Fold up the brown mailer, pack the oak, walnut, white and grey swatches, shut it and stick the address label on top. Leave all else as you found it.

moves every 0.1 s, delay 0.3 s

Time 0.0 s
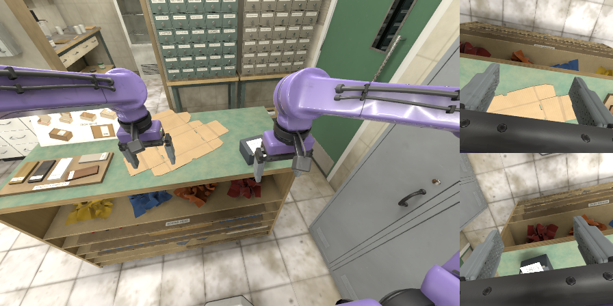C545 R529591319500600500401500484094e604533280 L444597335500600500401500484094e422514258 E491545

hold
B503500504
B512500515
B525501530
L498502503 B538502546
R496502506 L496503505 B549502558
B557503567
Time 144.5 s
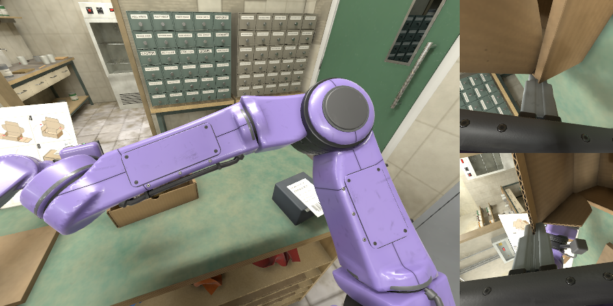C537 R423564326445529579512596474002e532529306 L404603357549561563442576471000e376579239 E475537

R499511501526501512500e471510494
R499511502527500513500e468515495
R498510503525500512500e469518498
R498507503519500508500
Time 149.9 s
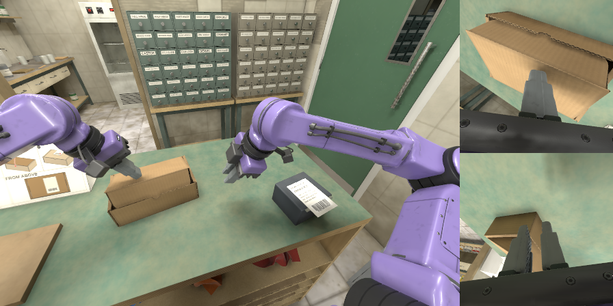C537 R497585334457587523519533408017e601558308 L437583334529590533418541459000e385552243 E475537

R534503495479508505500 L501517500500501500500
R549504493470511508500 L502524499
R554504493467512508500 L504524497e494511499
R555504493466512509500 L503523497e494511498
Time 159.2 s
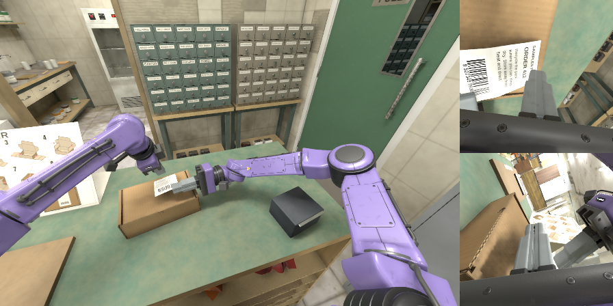C537 R453608341408500460492402518000e571571328 L441607360504593536460468586000e402569266 E475537

L500515500e498510500
L500512500
hold
hold
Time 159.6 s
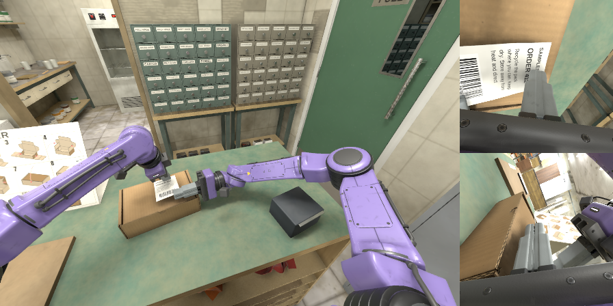C537 R454611340408501461492402518000e572573328 L442614361504593536460468586000e402572266 E475537

hold
R500500500500500500512
hold
hold
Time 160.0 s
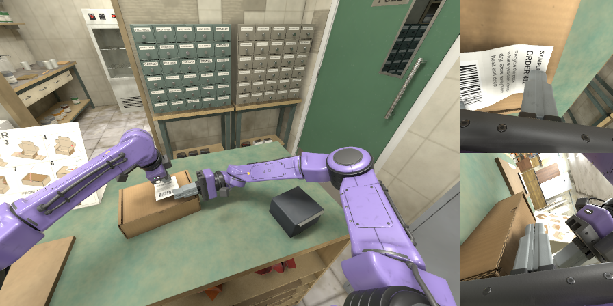C537 R454611340408501461491402518000e572573328 L442615361504593537460468586000e401573266 E475537

hold
hold
hold
R506501503
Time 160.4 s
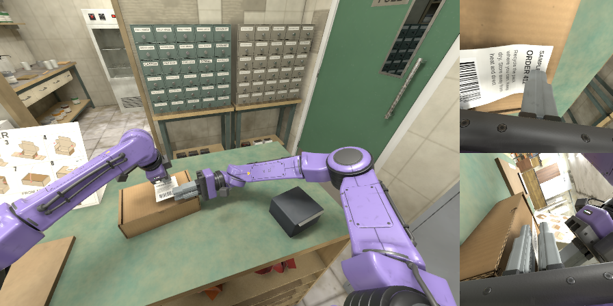C537 R454610340408501461491402518012e572573328 L442615361504593537460468586000e401573267 E475537

R516501507
R526499511499500500503
R533496513
R535488513499500500512
R536477511
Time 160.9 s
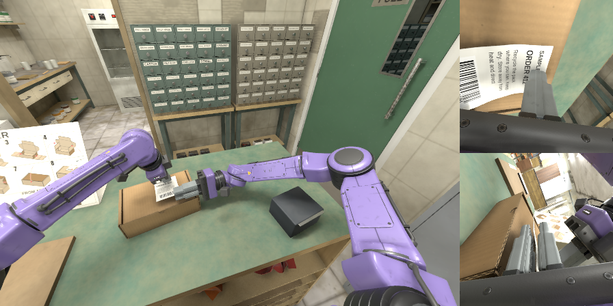C537 R456610341408501461491402518011e574572327 L442615361504593537460468586000e402573267 E475537

R537469509500500500522 L500498500
R539466506 L500488499
R540466504500499500526 L502482495497500498510
R542468501 L506481487494500495509
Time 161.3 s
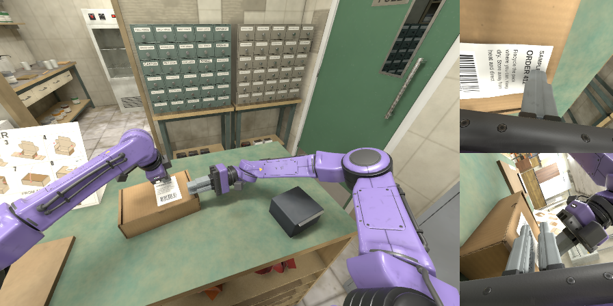C537 R468606345408501461491402519012e583570323 L442615361504593537460468586000e401573267 E475537

R544469499500499500514 L511488477489501492509
R545471498 L514494470485501489500e497499498
R538476498 L515500467483501488518e497503499
R524486498 L515504468483500488500
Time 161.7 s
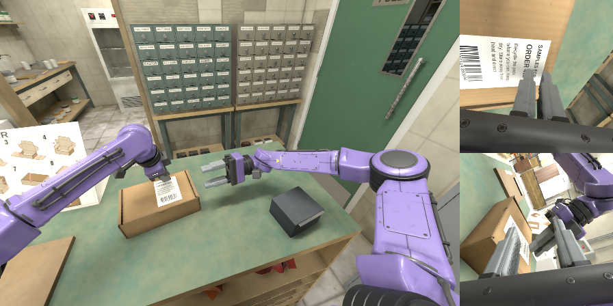C537 R481595346408501461491402519059e595568316 L443610358507594533459473587010e401570266 E475537

L511509475487500490500
L507514484492500494500
R500499500 L503517493
L501517497
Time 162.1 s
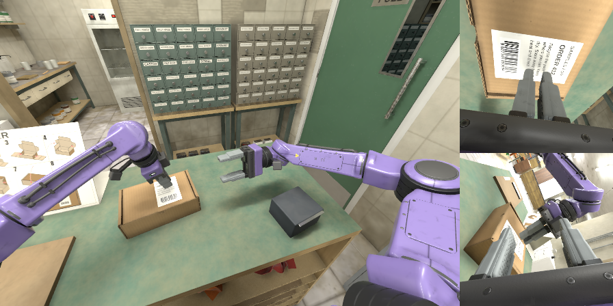C537 R492588346408501461491402519060e602569310 L448610349519597516457493590028e400571265 E475537

L500513499
hold
hold
L500504500
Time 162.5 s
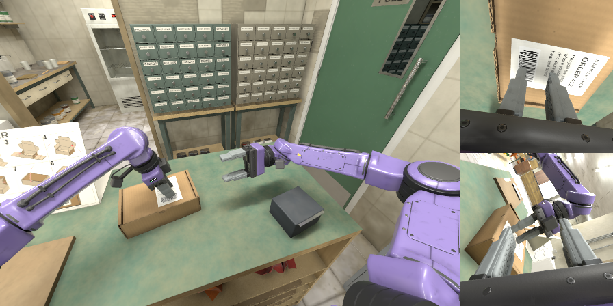C537 R493588345408501460491402519060e602569310 L449615346523597512457499590028e399573265 E475537

hold
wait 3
R499501501
R499501502
hold
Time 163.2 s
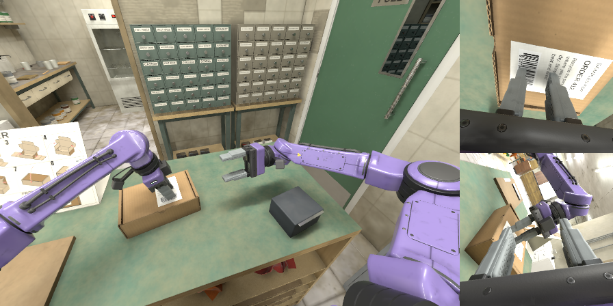C537 R493588346408501460491402519060e602569310 L449616346523597512457499590028e399573265 E475537

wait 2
L499490499
L498478497499500499507e500491499
R499500500 L492468487e491487492
L485467473499500500511e479487481
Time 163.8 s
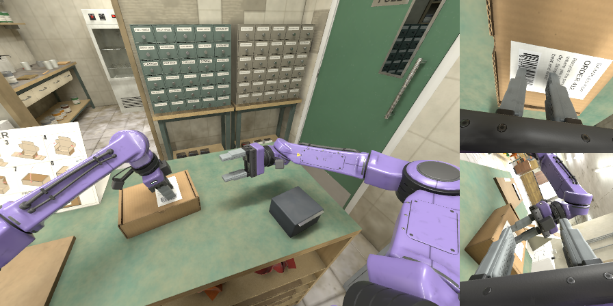C537 R493588346408501460491402519060e602569310 L449616346522597512457499590028e399573265 E475537

L477471459e467487469
L471474450500500500510e461489461
L468476445e460490455
L467477443499501500510e463490452
